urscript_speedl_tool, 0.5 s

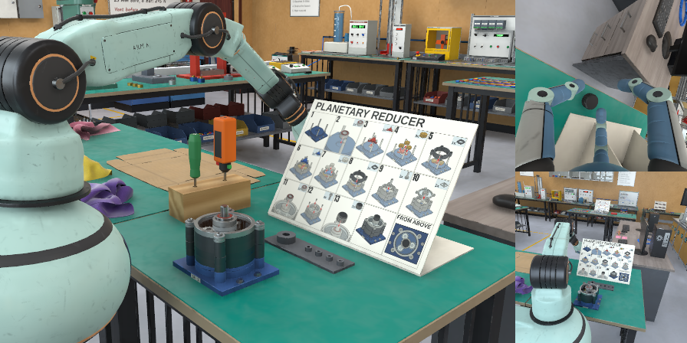R 207 357 1386, 66 74 11, 57 -41 -71, 56, tips 0 -36 147, 31 18 147, -31 18 146. Base. Camera 452, 0 27 96, 100 0 0

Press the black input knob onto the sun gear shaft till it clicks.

speedl(in_tool([-0.027, 0.014, 0.053, -0.04, 0.06, -0.04]), a=5)
rq_move(155)
set_thumb([0.000, 0.000, 0.000])
set_index([0.000, 0.000, 0.000])
set_middle([0.000, 0.000, 0.000])
set_base([0.000, 0.000, 0.000])
